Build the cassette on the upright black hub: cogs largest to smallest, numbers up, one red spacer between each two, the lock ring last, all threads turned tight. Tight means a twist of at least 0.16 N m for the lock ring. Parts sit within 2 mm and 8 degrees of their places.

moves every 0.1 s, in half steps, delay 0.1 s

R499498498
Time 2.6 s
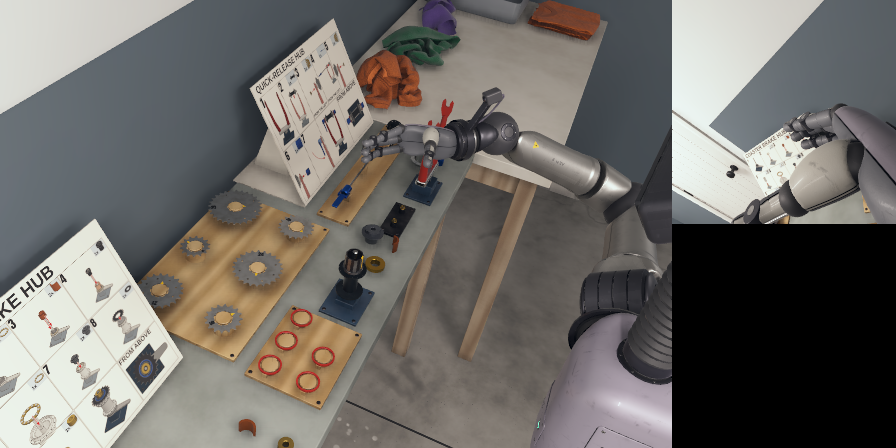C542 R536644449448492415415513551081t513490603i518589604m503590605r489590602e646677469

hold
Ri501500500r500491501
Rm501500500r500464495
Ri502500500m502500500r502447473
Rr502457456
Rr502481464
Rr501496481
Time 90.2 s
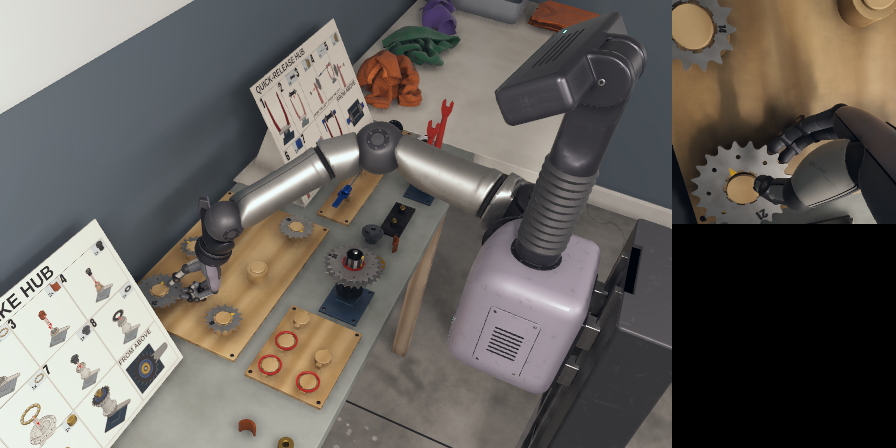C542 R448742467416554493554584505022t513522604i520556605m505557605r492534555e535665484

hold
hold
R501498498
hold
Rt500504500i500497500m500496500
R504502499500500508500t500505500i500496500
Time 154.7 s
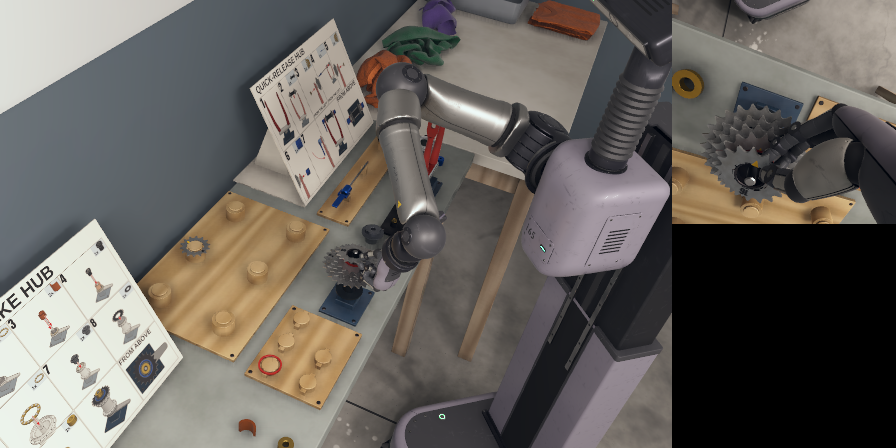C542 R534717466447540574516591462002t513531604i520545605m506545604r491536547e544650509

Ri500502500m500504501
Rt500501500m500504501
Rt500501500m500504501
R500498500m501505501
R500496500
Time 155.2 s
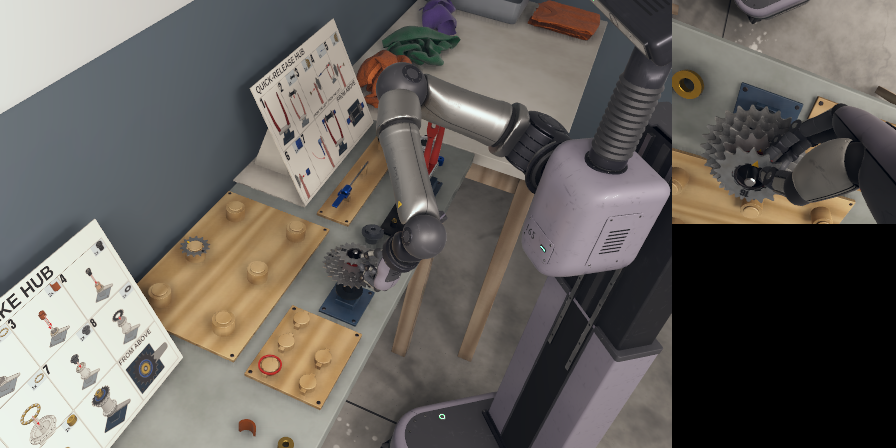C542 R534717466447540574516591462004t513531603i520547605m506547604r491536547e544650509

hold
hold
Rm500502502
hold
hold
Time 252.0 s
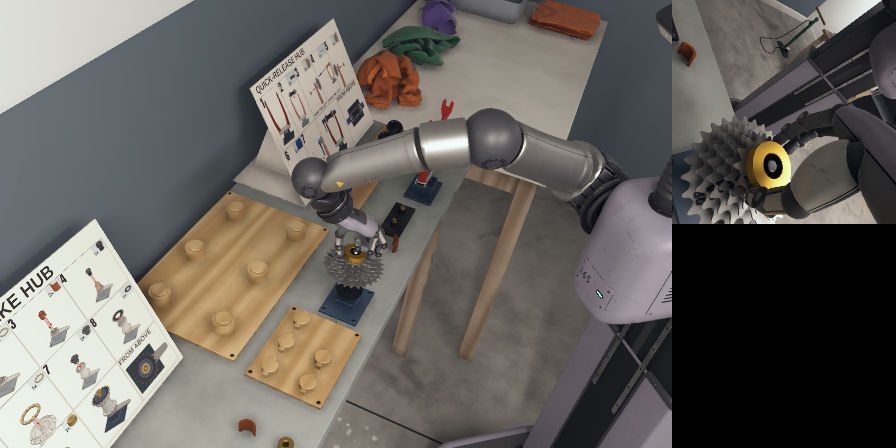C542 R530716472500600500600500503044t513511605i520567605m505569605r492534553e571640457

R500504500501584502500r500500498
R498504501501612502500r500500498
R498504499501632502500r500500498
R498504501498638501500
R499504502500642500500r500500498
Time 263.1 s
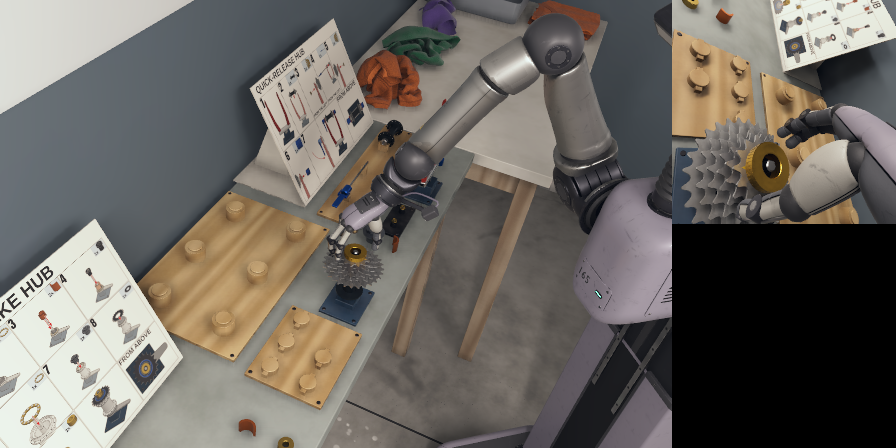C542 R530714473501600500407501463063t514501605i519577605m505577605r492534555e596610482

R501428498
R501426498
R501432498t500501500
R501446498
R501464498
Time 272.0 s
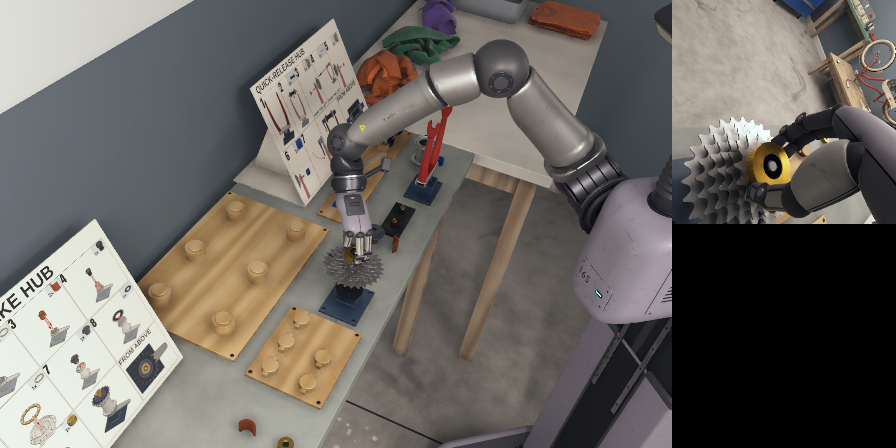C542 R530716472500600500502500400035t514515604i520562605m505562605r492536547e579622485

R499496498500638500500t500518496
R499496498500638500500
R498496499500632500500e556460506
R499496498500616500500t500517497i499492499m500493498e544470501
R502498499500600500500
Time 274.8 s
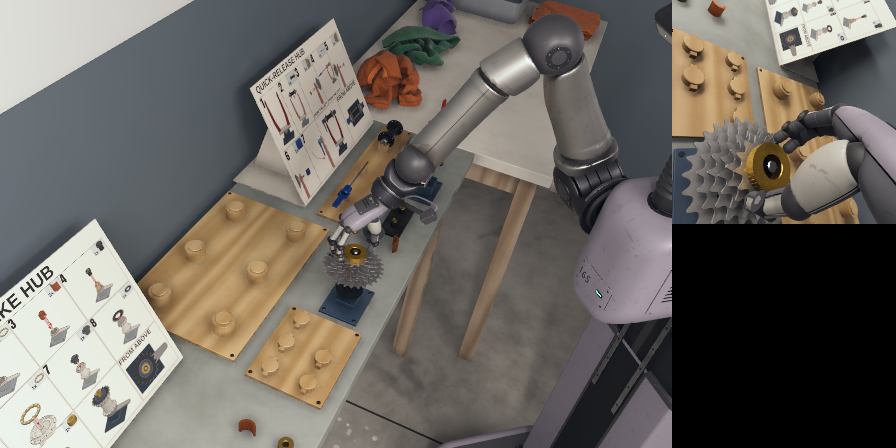C542 R530716472501600500409501459050t512508605i520570606m505570605r492534555e593613490

R501498498501444502500
R501500496502422499500
R501500498500396500500
R502500501501374498500e445538490
R505502503501366498500
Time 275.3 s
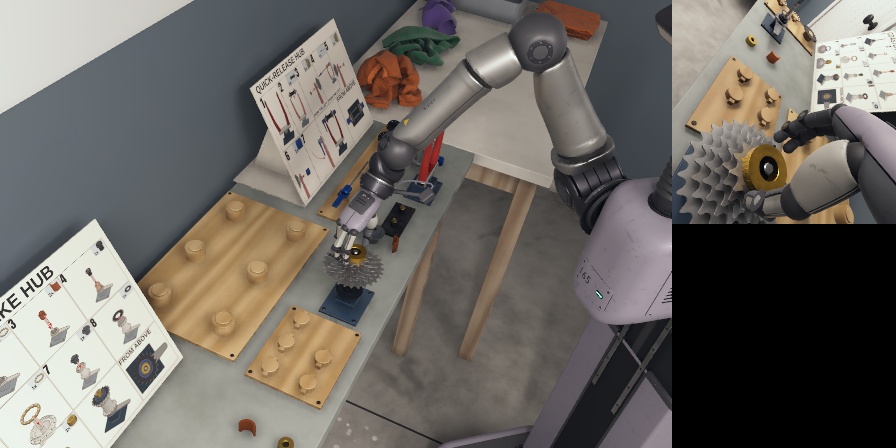C542 R529715472499600500446500416050t513508605i520570606m505570605r492534555e586617488

R504500501501362498500
R504500501500362500500e437558473
R504498499500364500500e439560437
R504500499500364500500e445564402
R503498497499364498500e455568380
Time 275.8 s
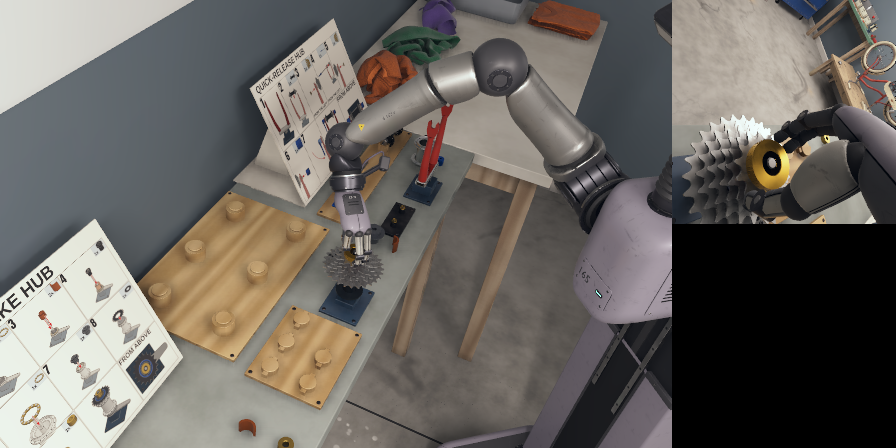C542 R529716473500600500543501410050t513508605i520570606m505570605r492534555e573629480

R503498495499364498500e470564388
R503498495499396498500
R503498497499438498500e496526453
R504498499500476500500
hold
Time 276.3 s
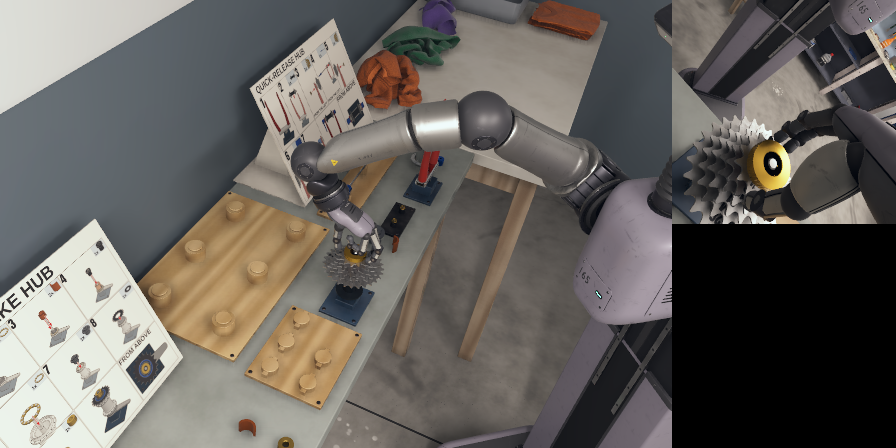C542 R529716472501600500594499465050t513508605i520570606m505570605r492534555e569638464

hold
hold
Rt500506500i500495500m500495500
Rt500510500
Rt500506500i500495500m500495500
Rt500504500i500495500m500495500
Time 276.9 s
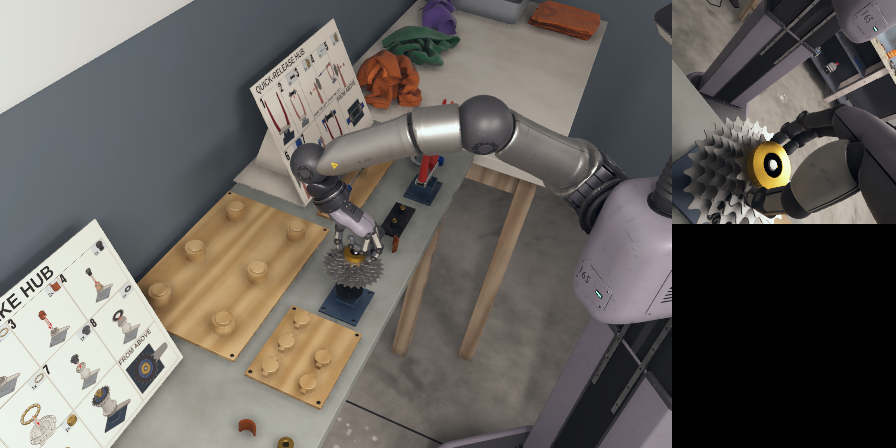C542 R530716472500600500594500466039t513514605i520566606m505566606r492534555e570638464

Ri499498500m500498500
Rt500510498i499495499m500496498r500500499
Rt501518496i499492498m500492497r500500497
Rt502520495i499490498m500491497
Rt502520495i499489498m500489497
Rr500500498
Rr500500498
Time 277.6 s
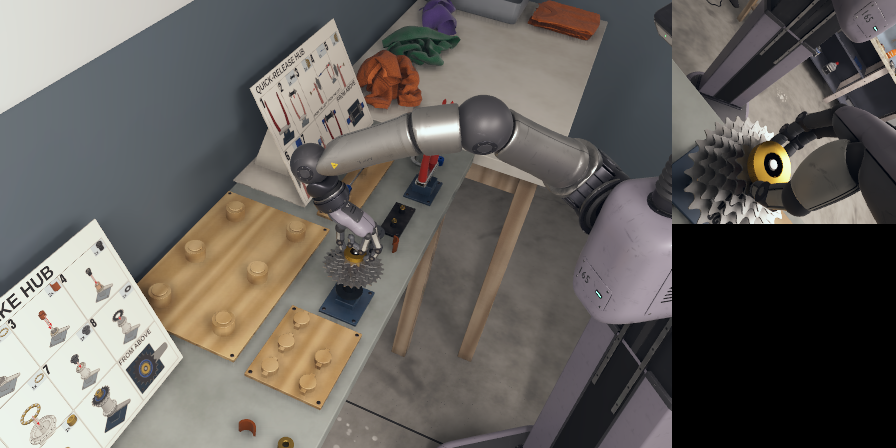C542 R530716472500600500594500466035t513517604i520564605m505564605r492534551e570638464

Rr500500498
hold
Rm500490498r500500498
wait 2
R502498499500514500500t501518495r500501499
R502498499500526500500
R502498499500538500500t501518496i499490499m500491498r500501499
R501498498500542500500t502517496r500501499
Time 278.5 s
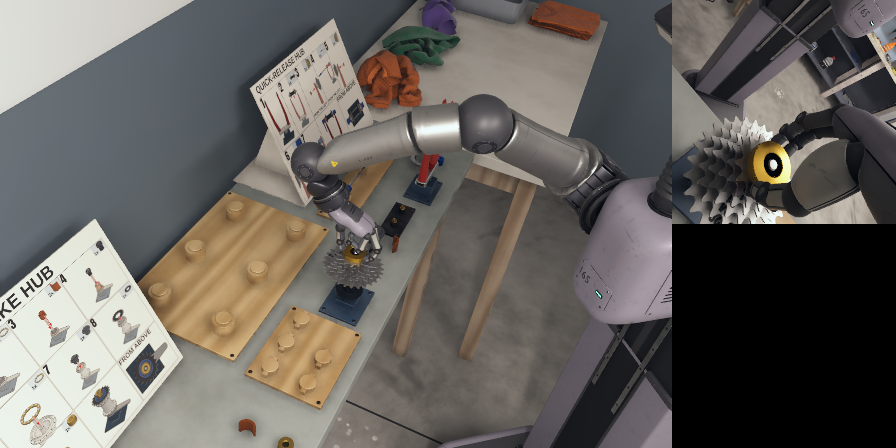C542 R530716472501600500591500458035t512517604i521564605m505564605r492535548e569637465

R501498498500542500500
R503498497500538500500i498491498r500501499
R501498498500526500500t502516497m500492498
R501498498501514502500t502515497i498492499
hold
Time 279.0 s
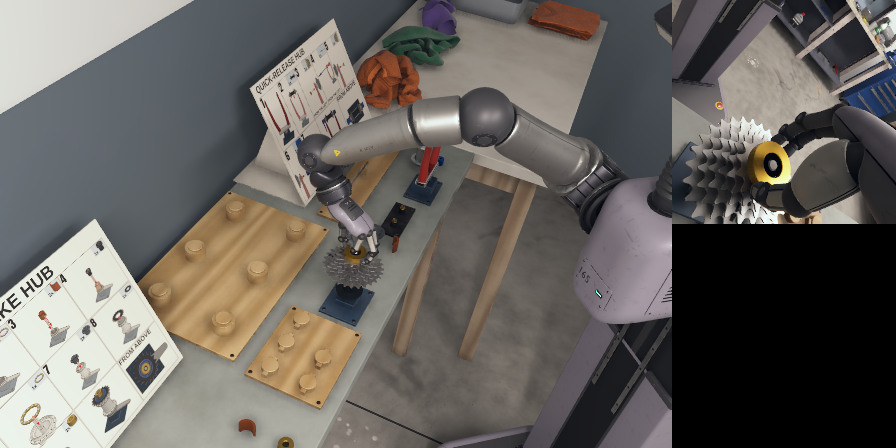C542 R530716472501600500577499436035t512516604i520564605m505564605r492536547e570636466

hold
R501498498500500500500
hold
Re502490527
Re504482553
R502498499e504478576
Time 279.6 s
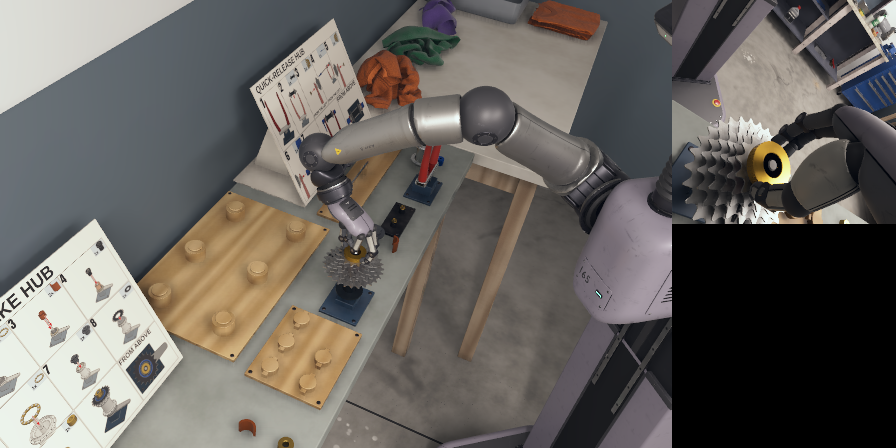C542 R530716472501600500576500435035t513516604i520564606m505564605r492536547e570634470

Re503484580
Rt502515497i499493498m500493498e504490582
R501498498500508500500e506494569
R501498498500530500500
R501498498500558500500t502517497i499491499m500492498
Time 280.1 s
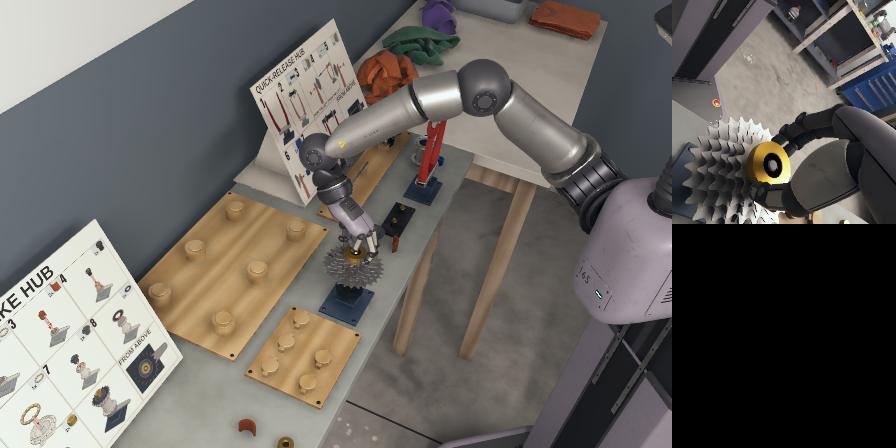C542 R530716472501600500574500433035t513516604i520564605m505564605r492536547e571632485

R501498498500592500500t502519496i499490499m499491498
R503498497500618500500
R503498497500632500500e556442527
R501498498500638500500t501518496i498491498m500493498
R501498498500638500500t501517496i499492498
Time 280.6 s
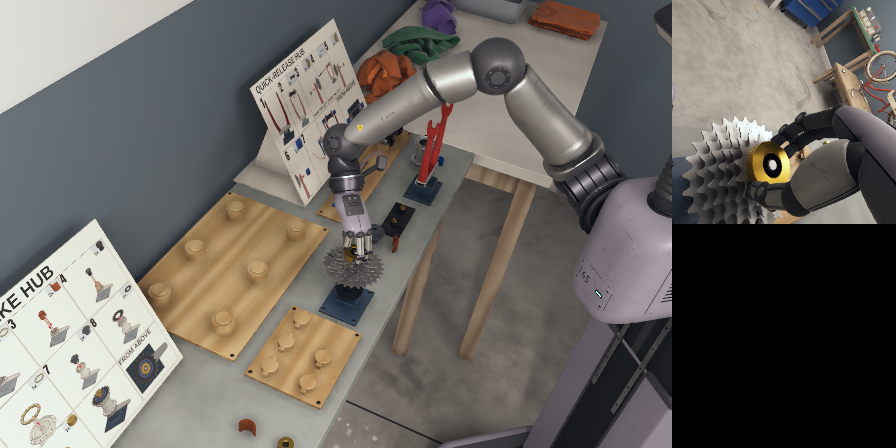C542 R530716472500600500509500400035t514515605i521563605m504563605r492536547e581622490

R501498498500638500500t500516496i499493498m501494498e564448510
R499498496501638502500t500516497i499494499
R499498498501626502500t501519496i499493499e555474552
R506500500501598498500t502522495m500494498e542502596
R504500499501572496500e528530627
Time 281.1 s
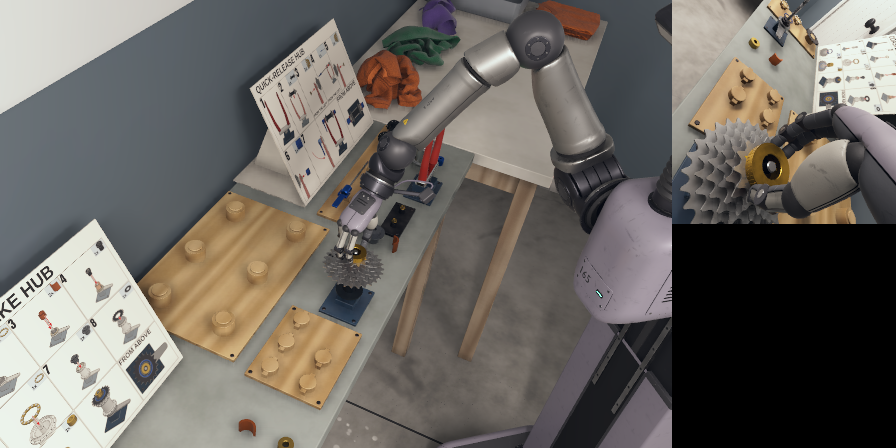C542 R530716472499600499421499439035t512514605i520562605m506562605r492536547e593614498

R501498498501556498500t503520495m499492498e515542612
R498498499501552502500t505517496i498491498
R498498499501552504500
R497498497501572502500
R499498496502598499500
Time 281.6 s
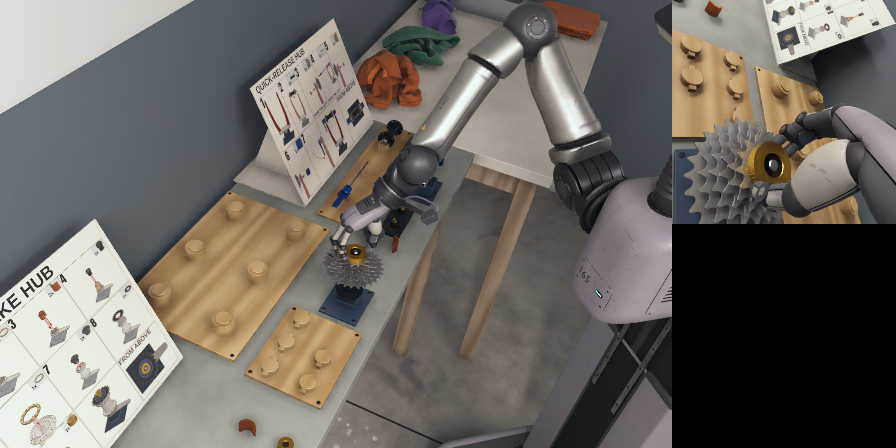C542 R530716472500600499402500478035t513516604i520564605m505564605r492536547e594623515

R499498498502600499500t502519496
R499498498502580501500
R499498498501546502500
hold
R500498500500506500500
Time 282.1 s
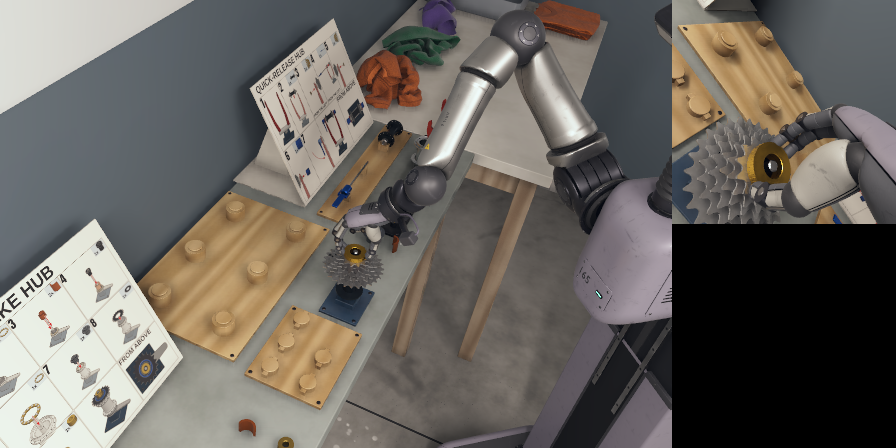C542 R530716472500600500406500534035t513516604i520563605m504563605r492536547e589622508

hold
hold
R499498498500498500500t501517496i499493499m501493498
R499498498500496500500t500507499i500497500m500497500
R499498498500494500500t500499500i500501500m500501500
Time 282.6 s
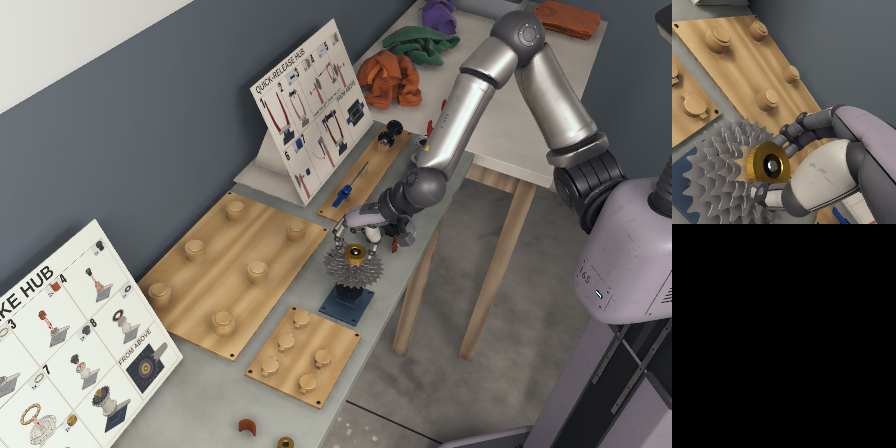C542 R530716472500600500406500535035t513515604i520563605m505563605r492536547e589622508

R499498498500488500500t500498500i500502500m500502500
R501498498500472500500t500498500i500503500m500503500
R501498498500450500500t500497500i500504500m500504500
R501500498500416500500t500494500i500505500m500505500r500499503
R502502499500390500500t500495500r500498505
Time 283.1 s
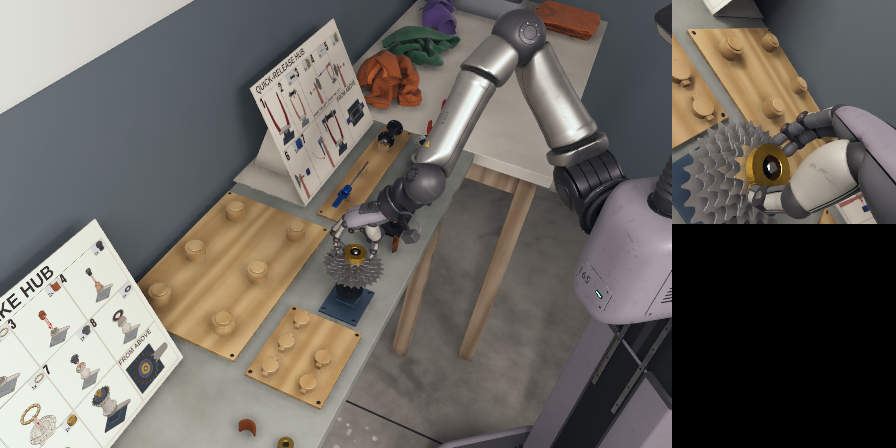C542 R530716472500600500401500515044t513511605i520567605m505567605r492536547e592623513

R504502499500388500500t500498500r500498507e523474487
R501500498501400502500m501502500
R496498495499410502500r500500504e483442361
R494496493499402502500m501502501
R499498496500386500500
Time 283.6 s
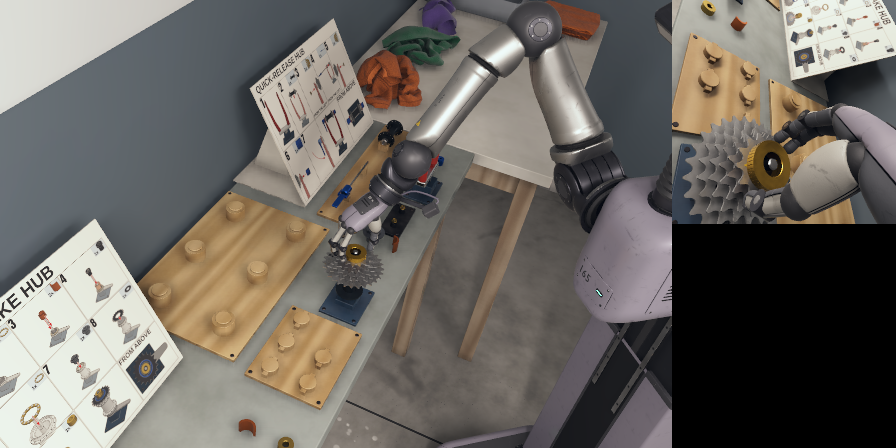C542 R529716472499600500418499443050t513508605i520570605m505570605r492534555e592615498

R504500501501372498500e446528460
R506500500501364498500m500499500
R506500500501362498500e435552478
R504500499499362498500e432556441
R504500499499364498500e434560411
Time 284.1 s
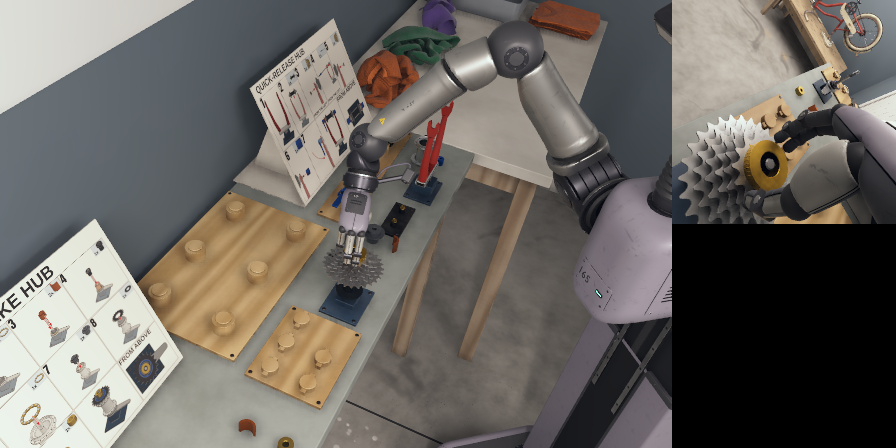C542 R529716473499600501500501400050t513508605i520570605m506571606r492534555e579623490

R503498497499364498500e440564393
R503498497500364500500e455566384
R503498497500364500500e469564382
R503498497499392498500m500498499
R503498495499434498500
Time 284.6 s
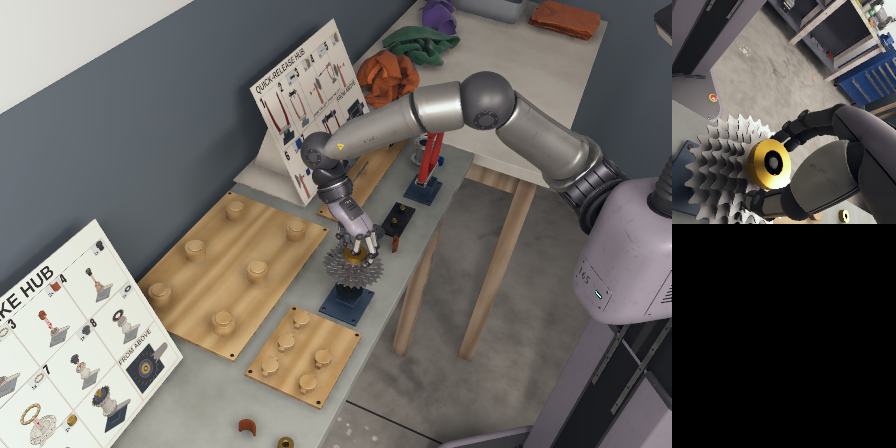C542 R529716473499600500585501447051t513508605i520570605m505572606r492534555e570636467

R504498499500472500500
hold
hold
R503498497500500500500
Rm500501501
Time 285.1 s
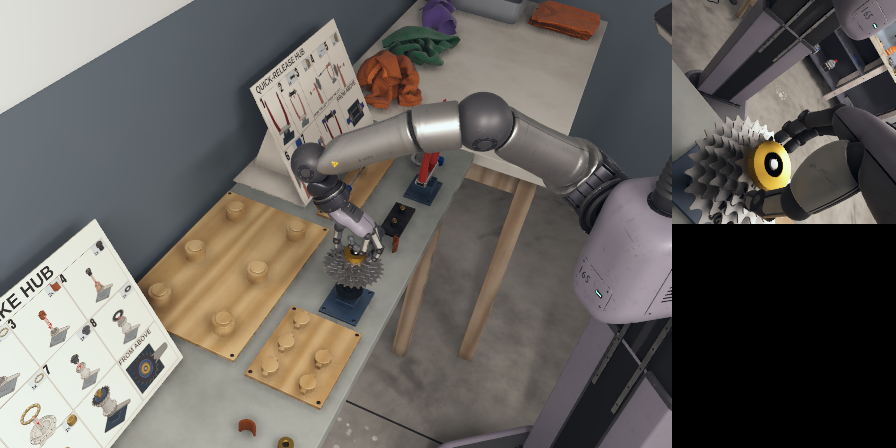C542 R529716472500600500594500465050t513508605i520570605m505570605r492534555e570637465

Rt499501500i500498500m500499501
Rt499510500i500495500m500495500
Ri500495500m500495500
Rt500504500i500495500m500495500
Rt500499500i500495500m500495500
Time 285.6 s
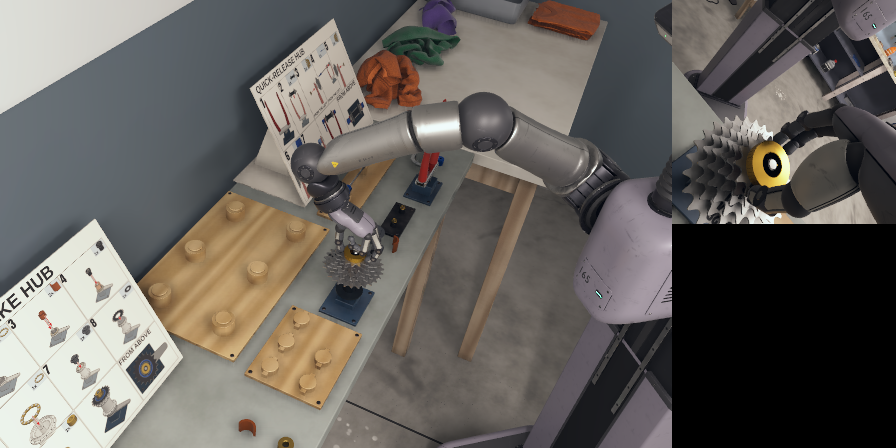C542 R529716472500600500594500465039t512515605i520566605m505566605r492534555e570637465

Rt501500500i500499500m500497500
Rt501509499i499497500m500497499r500500499
R500500500t501518496i499494499m500495498r500500497
Rt502522495i499491499m500492498
Rt501519495i499490498
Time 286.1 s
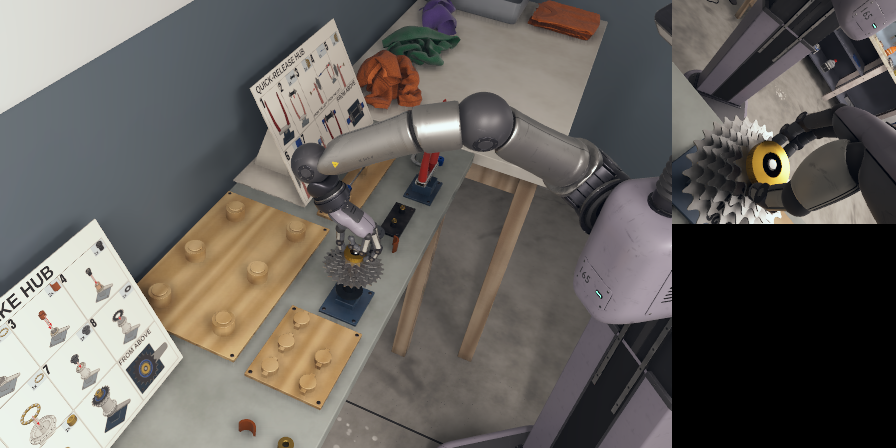C542 R529716472500600500594500465036t512516604i520565605m505564605r492534554e569637465

Rt502520495i499488498m500489497r500500498
Rr500500498
Rm500490497r500500498
hold
Rt501519495i499490498r500500498
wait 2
R502498499500510500500m500491498r500501498
R502498499500522500500
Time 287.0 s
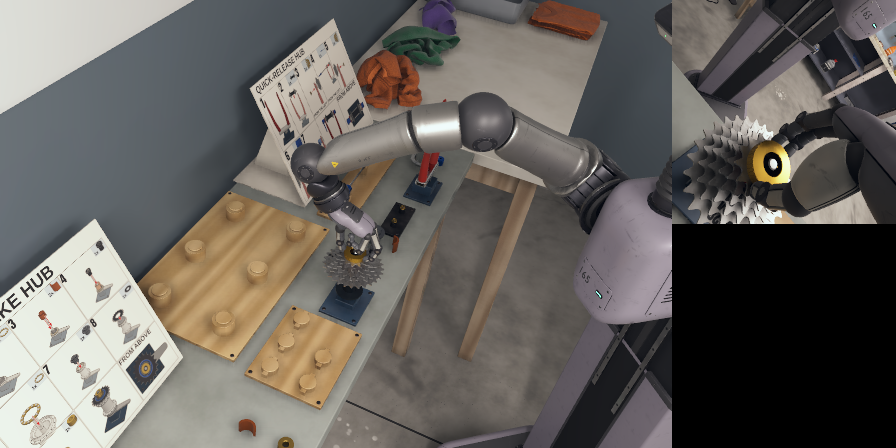C542 R529716472500600500594500465035t512517604i520564605m505564605r492534549e569637465

R502500499500534500500
R502500499500540500500
R501500498500542500500t504518496r500501499
R501500498500542500500
R501500498500532500500
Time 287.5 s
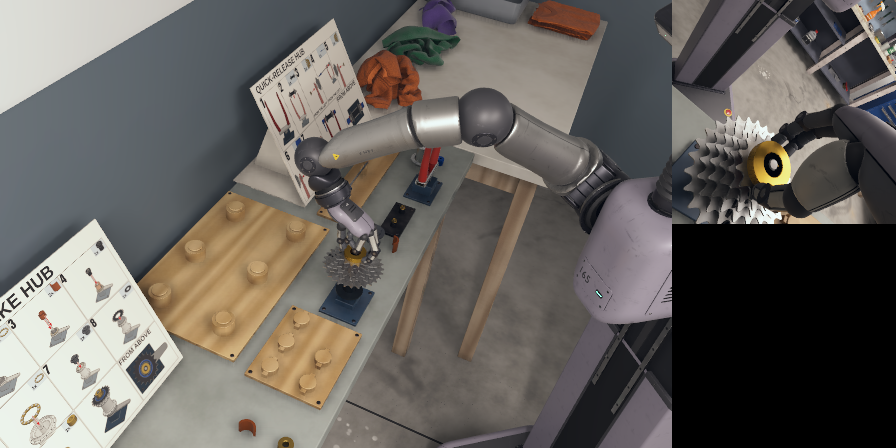C542 R530716472500600500582500442035t511516604i521564605m505564605r492536547e570636467

hold
hold
hold
hold
Re502490529
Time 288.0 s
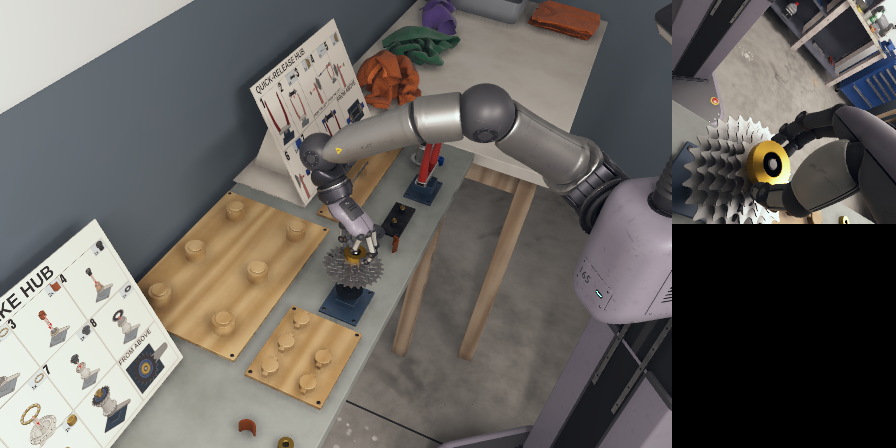C542 R529716472500600500575500433035t512516604i521564605m505564605r492536546e570635468

R504500499e504482555
Re504480576
Re503486580
Re504494582
R501500498500512500500e507496565
